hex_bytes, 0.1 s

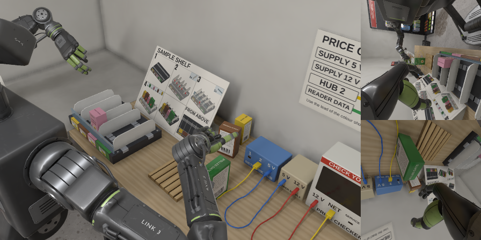R 138 648 763, 81 5 58, -45 69 57, 64, tips 15 8 125, 24 86 125, 7 86 125, -10 40 66, -22 39 60. L -359 601 1132, 64 75 19, -29 1 96, 69, tips 15 -5 124, 24 -89 125, 6 -89 125, -10 -40 66, -22 -39 60. Base. Camera 887, 0 61 80, 100 0 0

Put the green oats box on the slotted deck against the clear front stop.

81781D7E67A88868B2561800800800800800800800800800800800800800800800800800800800800800472800800800800800800800800800800800800800800800800800800
